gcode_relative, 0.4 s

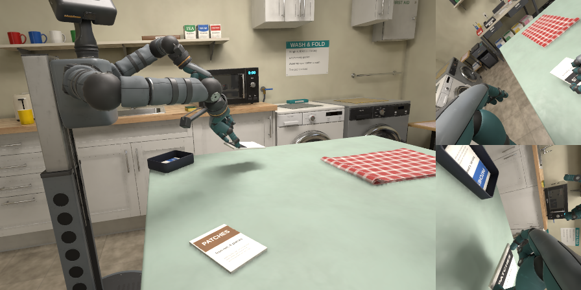R 488 -242 941, 56 5 -82, -16 99 -4, 45, tips 16 6 121, 14 87 118, 6 45 63, -10 42 56, -22 41 51. L 440 -40 1070, 0 0 -100, -100 0 0, 96, tips 15 12 123, 21 -106 124, 4 -106 125, -13 -107 122, -28 -104 102. Camera 275 -1057 1149, 19 95 -24, 98 -21 -6

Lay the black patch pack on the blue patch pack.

T1 G91 G1 X-89.5 Y24.8 Z5.9 A-1.5 B4.3 C11.1 S29.6
